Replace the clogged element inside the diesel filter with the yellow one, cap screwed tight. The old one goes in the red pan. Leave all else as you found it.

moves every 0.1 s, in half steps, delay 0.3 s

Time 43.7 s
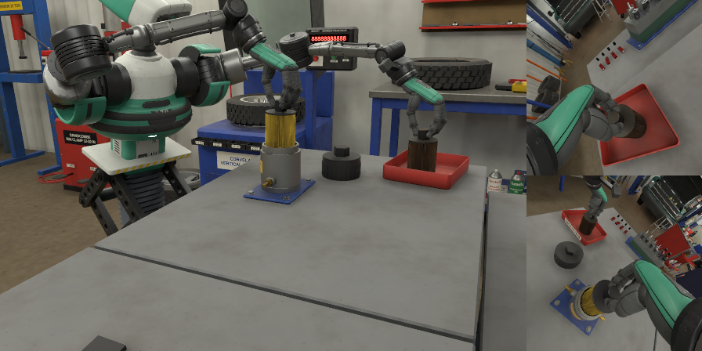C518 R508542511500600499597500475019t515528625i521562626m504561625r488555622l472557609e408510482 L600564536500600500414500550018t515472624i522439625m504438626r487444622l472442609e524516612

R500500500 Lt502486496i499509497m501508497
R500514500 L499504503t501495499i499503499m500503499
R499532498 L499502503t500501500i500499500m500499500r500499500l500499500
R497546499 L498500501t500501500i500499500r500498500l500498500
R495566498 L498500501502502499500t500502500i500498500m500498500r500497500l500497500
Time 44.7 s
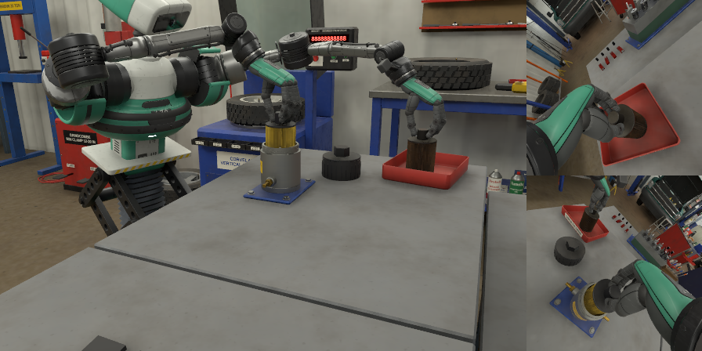C518 R508553511501600499597499475018t515528625i521562626m504560625r488555622l472557609e407515479 L600564536500600501414499551025t515475624i522435626m503435626r487441622l472439609e524516612

R499544498 L460440501500520500500t500517500i500483500m501483500r500483500l500482499
R499544498 L440460504500530500500t500518500i499483500m501483500r500480500l501484496
R499542498 L428484506500534500500t500518499i499486500m500483500r500481499l501488495e496490563
R501534497t502523492i499485495 L424498505501536502500t500518496i500483497m500483498r500480498l500484492
L425502503501538502500t500517493i500483493m500483495r500482495l499481489
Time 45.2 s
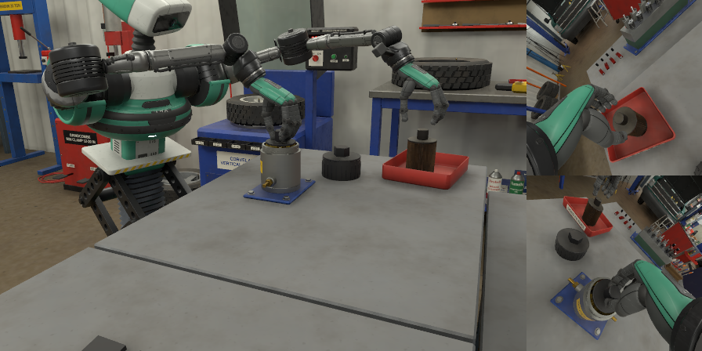C518 R508562511501600499597499475018t515528625i521562626m504560625r488555622l472557609e407519478 L594552536500600501420500559069t515495625i522411626m504411626r487414622l472411609e523512619

L427502502499538503500t500516491i500482490m500482491r500483492l499481487
R501532497 L425504503499536503500t498517490i500483489m500485490r500484490l499484486
L425502503501536502500t498510493m500489492r500490493
L425504503501538502500t500505496m500494496r500494495
R501526497 L425508503501538502500l499496496e493506530
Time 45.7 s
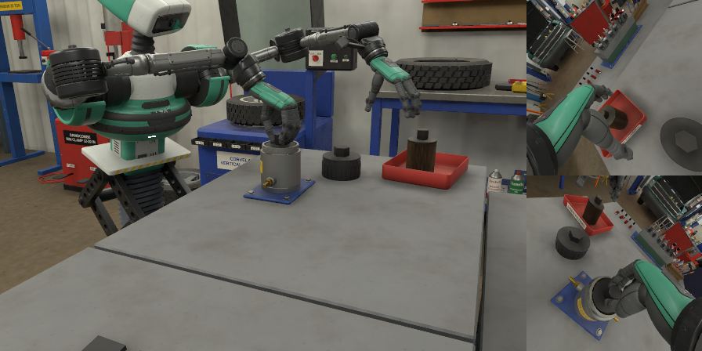C518 R508563511501600500597499475018t515527624i521561626m504559624r488555622l472557609e407520478 L573551538501600500444500583096t515523617i521385618m504384619r487384616l472389598e522513634

R501518497 L427520504501536502500
R501512497 L437546503501532502500
R501508497 L450568503501524502500
R501506497 L471568502501514502500
L489554500501506502500
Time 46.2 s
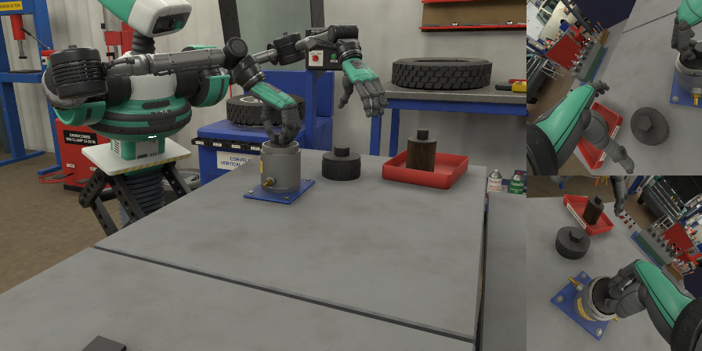C518 R508563511501600500597499475018t515527624i521561626m504559625r488555622l472557609e408520478 L553554540501600500474500597096t514530612i521376612m504376613r487375609l471381590e520517642

L500532500
hold
hold
hold
hold
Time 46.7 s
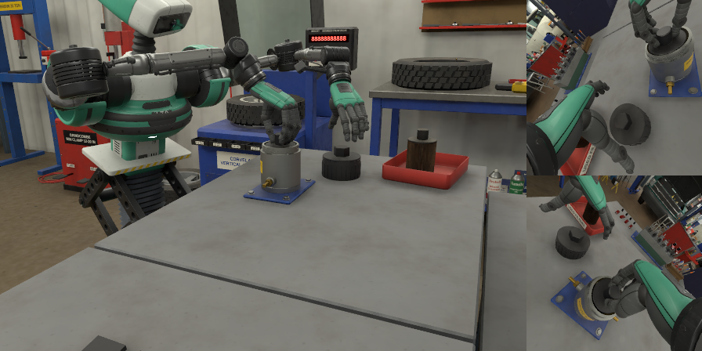C518 R508563511500600499597500475018t515527624i521561626m504559625r488555622l472557609e407519478 L547567540500600501483499599096t515530612i521376612m504376613r487375609l471381590e520521644

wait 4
L503504497
hold
L501502497
hold
hold
R499504498t501512497i500493498m500498499 L502522499t501497503i500506505m500505504r500504504l501505505
R497502499t500501500i500499500m500499500 L504544499
R500500500t500499500i500501500m500501500r500501500l500501500 L502562499t500497502i500507505m500505504r500505504l500505505e500510500
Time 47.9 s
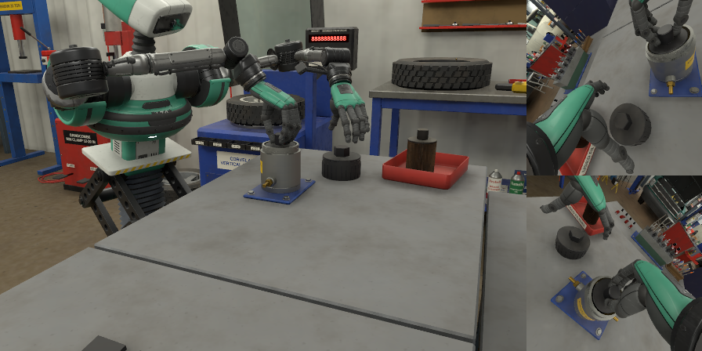C518 R508563511500600499597499475018t515527624i521561626m504559625r488555622l472557609e407519478 L547567540500600501483499599096t515530612i521376612m504376613r487375609l471381590e521521644

Rt500498500i499501500m500502500r500502500l500502500 L502566499t500498501i500508505m500505504r500506504l500505504e502510499
R498500501500498500500t500498500i500502500m500503500r500503500l500503500 L500556500t500498501i500508504m500505503r500506504l500505504e503508497
R498496501t500498500i500503500m500503500r500504500l500504500 L498540501t500497502i500507504m500506504r500505503l500505503
R498478501t500494500i500511499m500509500r500510500l500511500 L498518501t500496502i500506503m500506503r500505503l500504503
R497456499t500490500i500514499m500514500r500515500l500516501 Lt500495503i500504503m500505503r500505503l500505503
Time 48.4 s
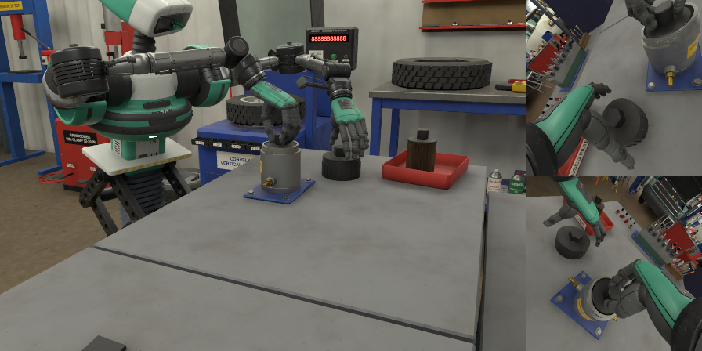C518 R508563511500600499597500475023t515524625i521564626m504561625r488556622l472558609e407519478 L548580540499600501483499599096t515526615i521385619m504382619r487382615l472388597e521524643

R485434488t500486499i500516499m500518500r500518500l501519501 Lt500495503i500505503m500505503r500505503l500505503
R467424473t500484500i500516500m500519501r500521500l499520500 Lt500496502i500503501m500505502r500505503l500504503
R444446450t500489500m500514500r500516500l501514499e440480479 Lt500497502i500500499m500505502r500505502
R429474431r500512500 Lt500495503m500505501r500505501
R422490421t500499500l501504499 Lt500498501r500505501l500502501
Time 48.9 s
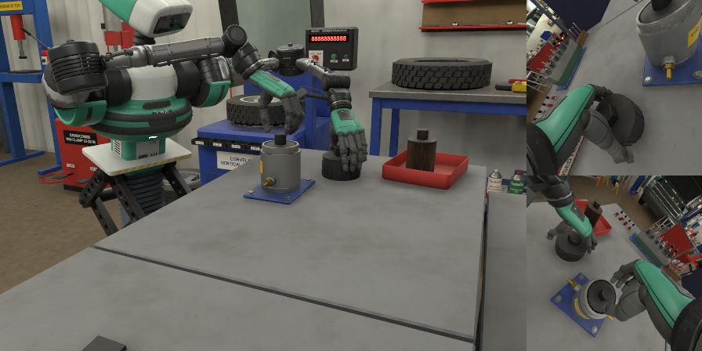C518 R506552509500600499597500476052t515512624i521580625m504579625r488575622l472578611e404515478 L548584540500600501483499599096t515520619i521393624m504391624r487390620l472396602e521524643

R420494422l500503499 Lt500500499m500505500r500506500
R421494424 Lm500505500r500506500
R421494424 Lm500505500r500505500
R421494424 L500500500m500505500r500505500l500499500
R421494424 Lt500501500m500505500r500506500
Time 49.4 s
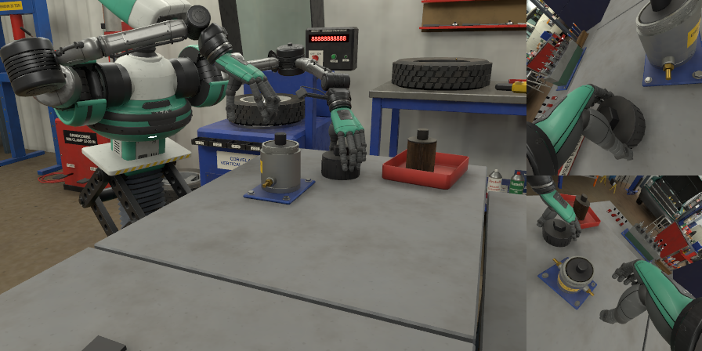C518 R486546490500600499597499476070t515504625i521589626m504590625r488590622l473591609e381517470 L548584540499600501483499599096t515518620i521395624m504398625r487398622l472398604e521524643

R422494423500502500500e419512505 Lm500505500r500505500
R426494426 Lm500505500r500505500l501504502
R437494439 Lm500505500r500505500l500504502
R453498455 Lt500492502i500504501m500501500r500499500l500506503
R474498475 Lt500483505i500508502m500503500
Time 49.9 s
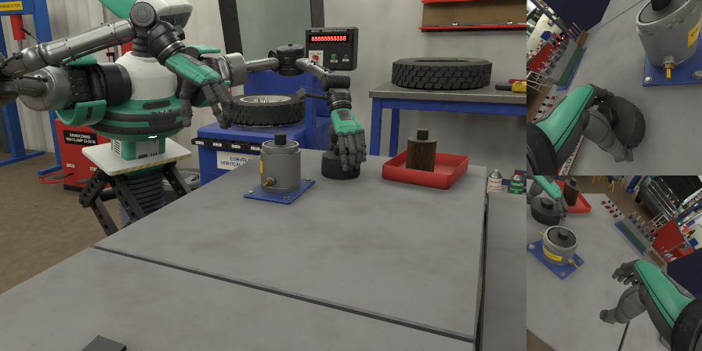C518 R465545470501600500597499475070t515504625i521589626m504590625r488590622l472591608e359522471 L548584540500600501483499599096t515520619i521396625m504405625r487407621l472399604e521524643

Lt500477506i500510503m500505500
Lt499481504m500507500
Li499509502m500509499
Lt499486502i499511502m500512499
Li499513503m501514500r500504500
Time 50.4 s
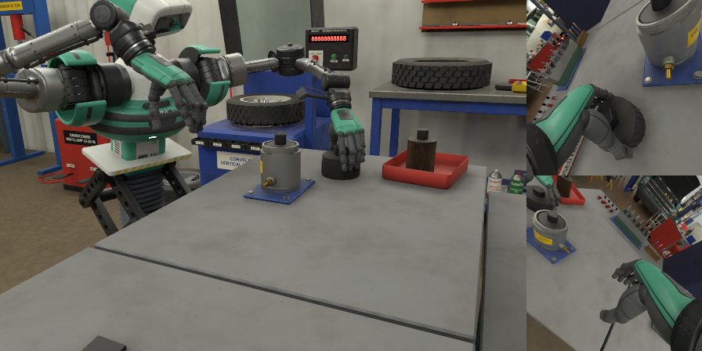C518 R457544462500600500597500475070t515504625i521589626m504590625r488590622l472591608e354523472 L548584540500600501483499599096t515514621i521399626m504404625r487407621l472405607e521524643

hold
R502502499
Lt497489502r501503501
hold
hold
L500494500498496501500
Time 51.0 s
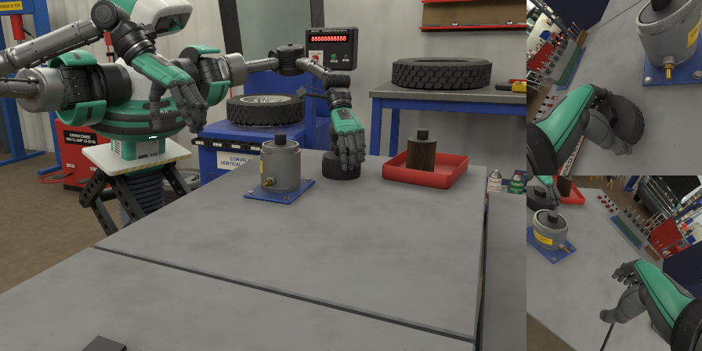C518 R457544462500600500597500475070t515504625i521589626m504590625r488590622l472591608e354523472 L548584540500600501483499599096t516511623i521398625m504402625r487406621l472405607e521524643

L500482500498492501500
L500462500497486499500
R498498501 L498444501500480500500
L499424498500472500500t497488502
L499412498500466500500e495470498
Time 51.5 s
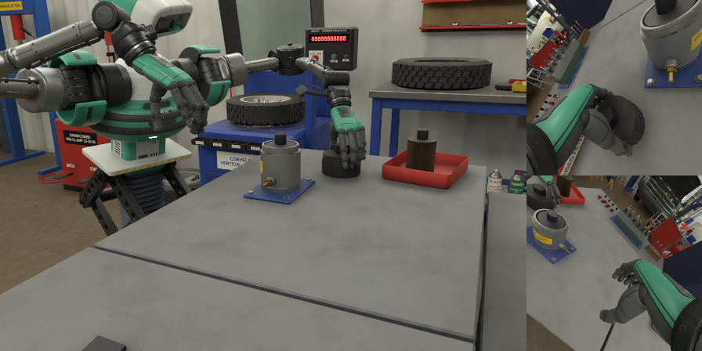C518 R457545462500600500597500475070t515504625i521589626m504590625r488590622l472591608e354523472 L548580540500600501478499597096t515513622i521399626m504403625r488406622l472405607e521523644

L497410499500464500500e494466496
L495412498500464500500e496466489
L491424493502464499500e499470484
L487436488502464499500t496489501r500503500e498466477
L480452486501462502500e497464473
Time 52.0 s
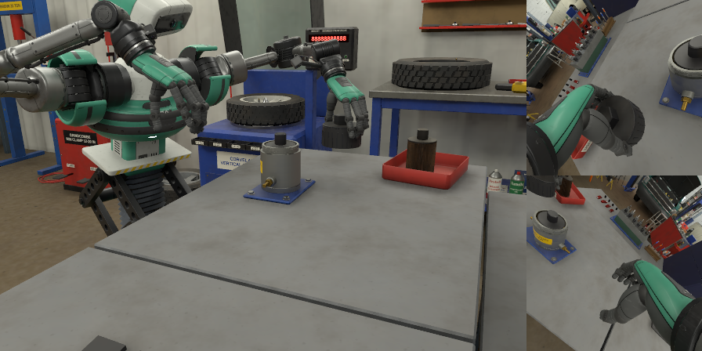C518 R457545462500600500597500475070t515504625i521589626m504590625r488590622l472591608e354523472 L548558539500600500449500586096t515513622i521399626m504403625r488406622l472405607e520517644

L478460484501462502500e496464472
L474468481500464500500e496462465
L469474479500464500500
L467482478500464500500
L466488476503464501500
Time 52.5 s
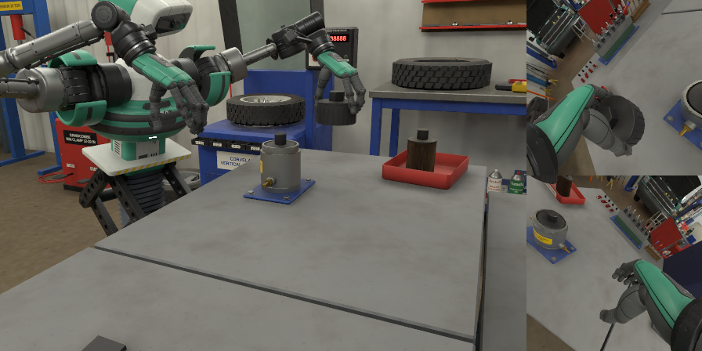C518 R457544462500600500597500475070t515504625i521589626m504590625r488590622l472591608e354523472 L543545535500600500423500564096t515512622i521399626m504403625r488406622l472405607e519507636

L465492472503462501500
L463494473500462500500t497491501i498513503m501514500
L461498473500464500500
L459500474501464502500e481468439
L460500471503464501500
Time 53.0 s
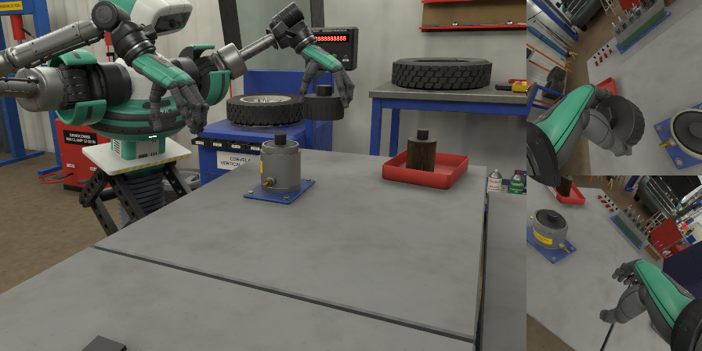C518 R457545462500600500597500475070t515504625i521589626m504590625r488590622l472591608e354523472 L534542529500600500406500534096t515512622i521398626m504403625r488406622l472405607e517498623

L460498471502464499500
L460498471500462500500
L461500473500462500500
L461500473501464502500
L463500473501464502500
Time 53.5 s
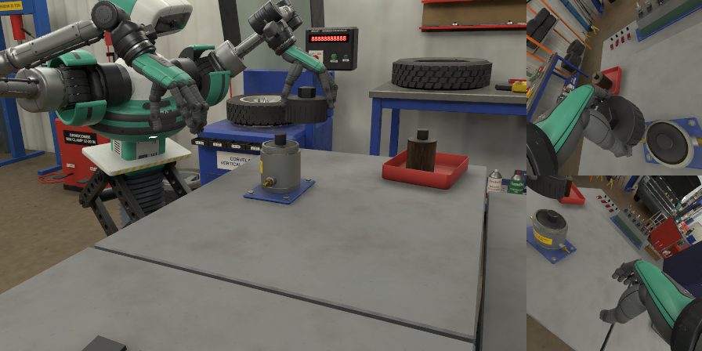C518 R457544462500600500597500475070t515504625i521589626m504590625r488590622l472591608e354523472 L524542521500600501400500500096t515513622i521399626m504404626r487407622l472405607e512492606

L463500473501464502500e466490438
L461502473502464499500
L461512473502464499500e462498439
L464528476500468500500e464500445
L480540486500480500500t498489502e477502466
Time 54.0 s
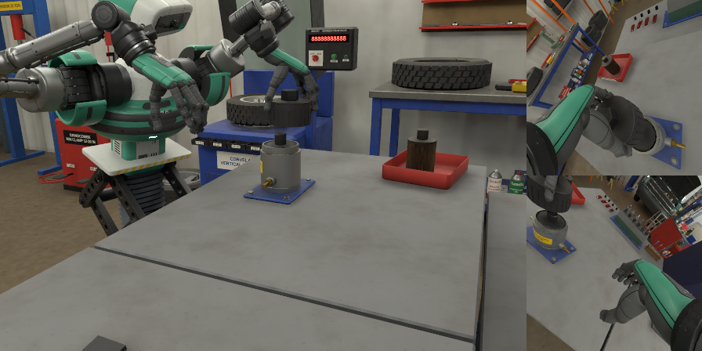C518 R457544462500600499597500475070t515504625i521589626m504590625r488590622l472591608e354523472 L514542514500600501406500466096t515513622i521399626m504404626r487407622l472405607e504490589

L492542494500492500500
L498528501
hold
hold
hold
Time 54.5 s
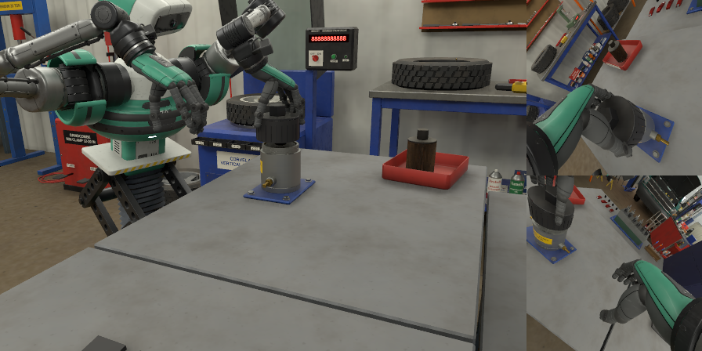C518 R457545462500600500597500475070t515504625i521589626m504590625r488590622l472591608e354523472 L509551511500600501412500452096t515514622i521399626m504404626r487407622l472405607e499491581

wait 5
L499496503
hold
hold
hold
L505502502m502512500r500501500
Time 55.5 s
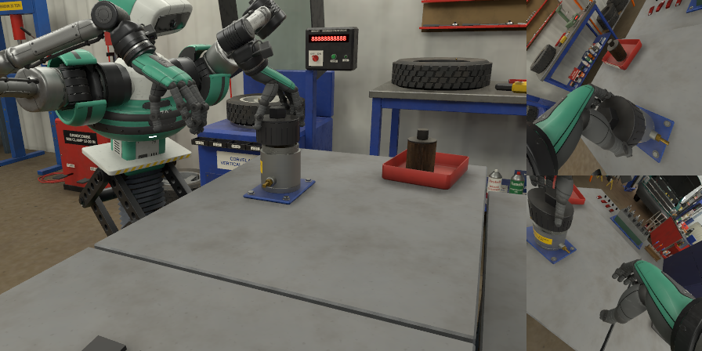C518 R457544462500600500597500475070t515504625i521589626m504590625r488590622l472591608e354523472 L509551511500600501412500452096t515514622i521399626m504404626r487407622l472405607e499491581

L508504506
L508508506
L503510503
L501510502500498500500
L500510500
L500510500
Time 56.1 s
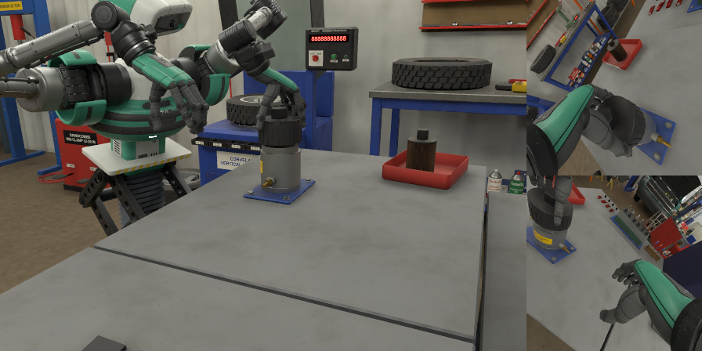C518 R457544462500600500597500475070t515504625i521589626m504590625r488590622l472591608e354523472 L510552512500600501412500452096t515514622i521399626m505404626r487407622l472405607e500491582

L500510500
L498506501
hold
hold
L494504502499506503500
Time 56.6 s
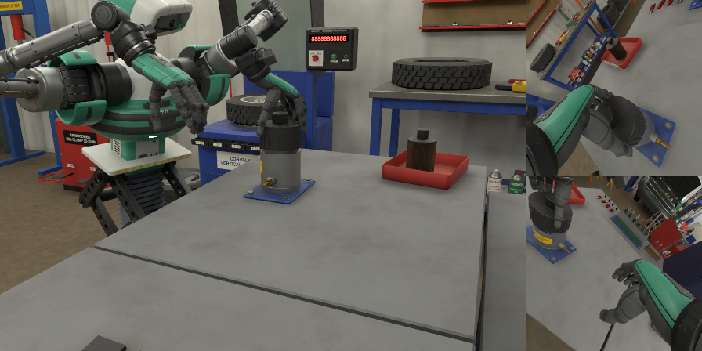C518 R457544462500600500597500475070t515504625i521589626m504590625r488590622l472591608e354523472 L510555511500600501413501451096t515514622i521399626m505404626r487407622l472405607e501492581

L492504501499516503500
L492504501498534501500
L492502501498554501500e515488537
L493502498499576503500e526490557
L493502498498594501500
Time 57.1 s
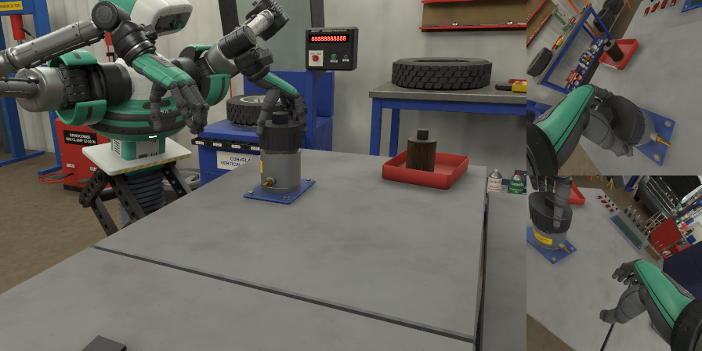C518 R457545462500600500597500475070t515504625i521589626m504590625r488590622l472591608e354523472 L510555511500600500406501467096t517513622i521398626m505403626r487407622l472405607e502492583

L492502501498604501500
L492500501498606501500e545518588
L492500503496604501500e543528587
L492500503496604501500e542540583
L495498504498604501500e540552571
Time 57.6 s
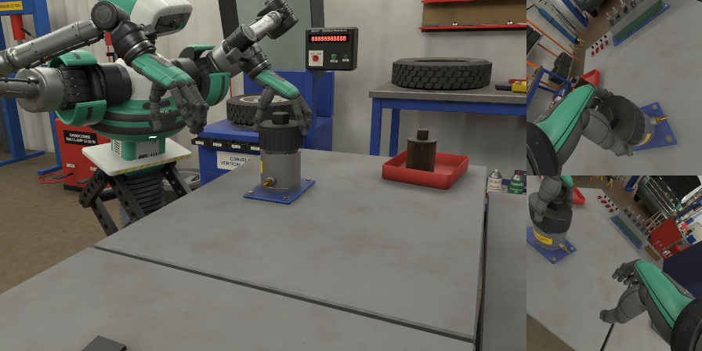C518 R457545462500600500597500475070t515504625i521589626m504590625r488590622l472591608e354523472 L509555510500600501409500542096t516513622i521398626m505403626r487407622l472405607e511492601

L495498504498604501500
L498498505496600501500
L499498504496598501500e523554524
L502498506496598501500
L502498506496598501500
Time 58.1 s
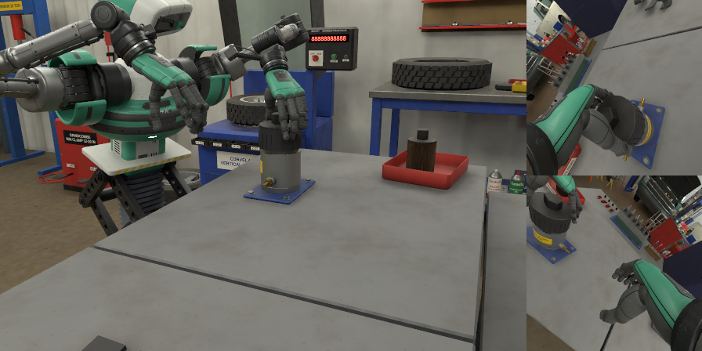C518 R457544462500600500597500475070t515504625i521589626m504590625r488590622l472591608e354523472 L507556510500600502480498598096t516513622i521398626m505403626r487407622l472405607e521505617

L504498505496600501500e510542463
L504498505496600501500
L505498502496588501500t495488501m501512499r501502501
L505498502497570503500
L504498501497542503500
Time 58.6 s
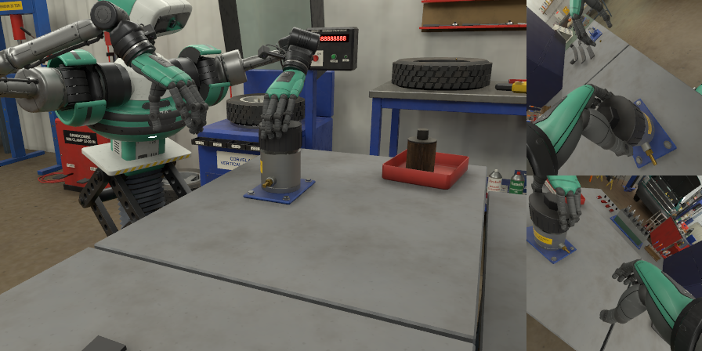C518 R457544462500600500597500475070t515504625i521589626m504590625r488590622l472591608e354523472 L506556512501600502565498576096t517513622i522398626m505403626r487407622l472405607e524517610

hold
Lt494489501i498514503r501500500
hold
Lt495491501i499512502m501510499
L504498499t498496501i499505501m500504500r500501500
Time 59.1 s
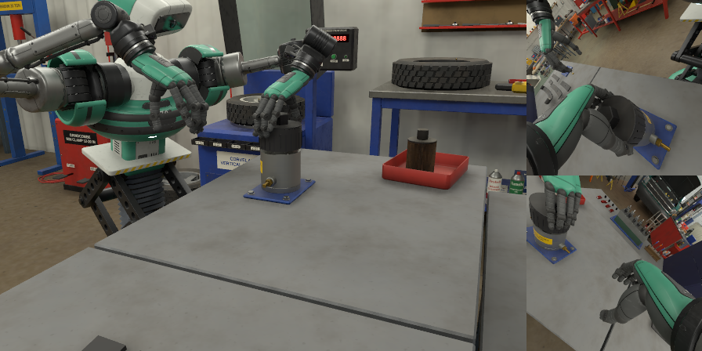C518 R457544462500600500597500475070t515504625i521589626m504590625r488590622l472591608e354523472 L506556512500600501586499550096t517512622i522399626m505403626r489406622l472405607e523520602

Lt500501500i500499500m499500500r499500500
L504498499499498503500t500502499i500497499m500499500r499499500l500499499
L504498501i500498499m500499500r500498500l500498499
L505498502498496501500t499502498i499498499m500498500r500498500l500497499
L503494503t499505497i499495497m500496500r500495500l499494497
L501488504500496500500t499510495i499487493m500483494r500484496l499486492e499486503
L501480502501494502500t498512494i499486491m500479490r500481494l500482488
L499472496501486502500t495507496i500490494m499486492r500486494
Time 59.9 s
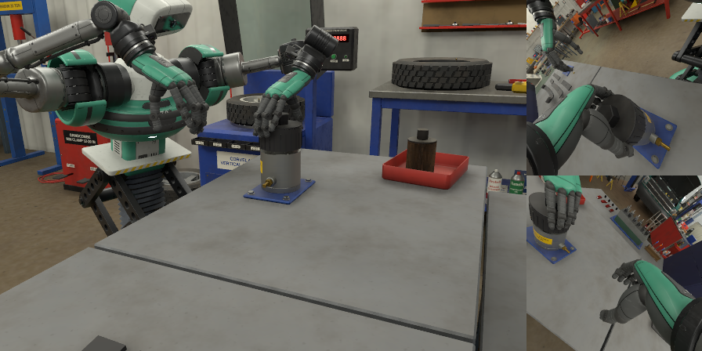C518 R457545462500600500597500475070t515504625i521589626m504590625r488590622l472591608e354523472 L507556512500600500585500552096t517515621i522395624m505399626r488403622l472404607e523520603

L496468489500478500500t499502499i500497498r500490494l500491493
L489476481500470500500
L478490474500464500500
L477504472500462500500
L487514475500464500500
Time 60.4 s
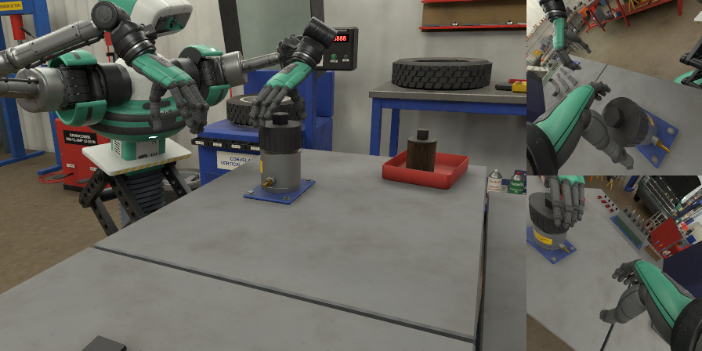C518 R457544462500600500597500475070t515504625i521589626m504590625r488590622l472591608e354523472 L506549510499600501576500565096t515526616i521381616m504380617r488381614l472384593e523516605

L497518484500466500500e500488513
L503520490500466500500e499488515
L503512497500478500500e500494513
L500510500e501500508
hold
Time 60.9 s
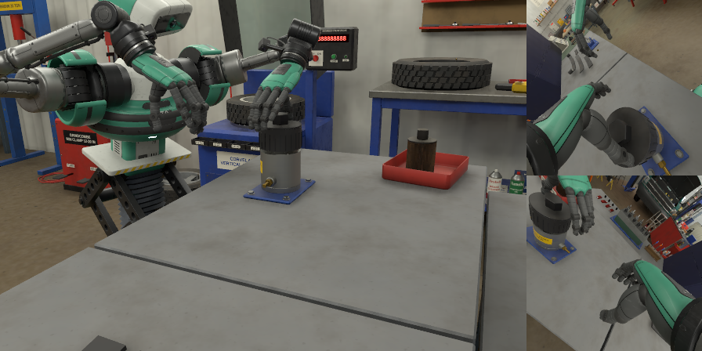C518 R457544462500600500597500475070t515504625i521589626m504590625r488590622l472591608e354523472 L504552505500600501553499585096t515526616i521382616m504380617r488380613l471384593e522513607

L502508499498500501500
Lt502499500
hold
L507508495
L517508488499498503500
